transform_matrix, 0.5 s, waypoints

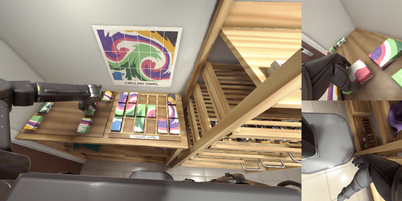R 82 -216 512, -49 -34 -80, 66 46 -60, 81, tips 13 -10 103, 18 89 104, 3 90 105, -11 90 102, -24 88 86. L 488 398 905, 7 0 -100, -3 -100 0, 30, tips 13 -11 105, 12 -69 105, 5 -37 57, -8 -33 52, -17 -33 47. Base. Camera 127 5 1487, 60 3 -80, 5 -100 0
right matrix: -0.572 0.655 -0.493 0.082 0.820 0.457 -0.344 -0.216 0.000 -0.601 -0.799 0.512; gripper: 0.081; thumb: 0.013 -0.010 0.103; index: 0.018 0.089 0.104; middle: 0.003 0.090 0.105; ring: -0.011 0.090 0.102; little: -0.024 0.088 0.086
left matrix: 0.997 -0.026 0.072 0.488 -0.026 -1.000 0.000 0.398 0.072 -0.002 -0.997 0.905; gripper: 0.030; thumb: 0.013 -0.011 0.105; index: 0.012 -0.069 0.105; middle: 0.005 -0.037 0.057; ring: -0.008 -0.033 0.052; little: -0.017 -0.033 0.047
base: 0.000 0.000 0.000

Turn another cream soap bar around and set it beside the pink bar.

right matrix: -0.572 0.656 -0.492 0.082 0.820 0.457 -0.344 -0.216 0.000 -0.601 -0.799 0.512
left matrix: 0.832 -0.553 0.054 0.489 -0.551 -0.833 -0.040 0.304 0.067 0.004 -0.998 0.984; gripper: 0.015; thumb: 0.014 -0.026 0.103; index: 0.014 -0.054 0.104; middle: 0.005 -0.037 0.054; ring: -0.008 -0.033 0.049; little: -0.017 -0.033 0.044
